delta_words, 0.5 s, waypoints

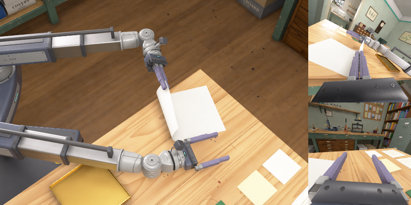R 211 1097 540, 94 7 32, 32 0 -95, 80. L 35 1091 781, 30 5 -95, -77 -58 -27, 2. Camera 1177, -1 84 55, 100 1 0

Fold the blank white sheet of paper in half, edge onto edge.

R left 1 tipaway 0 L right 47 down 16 away 16 tipnear 3 ccw 4 tipleft 22 close 2
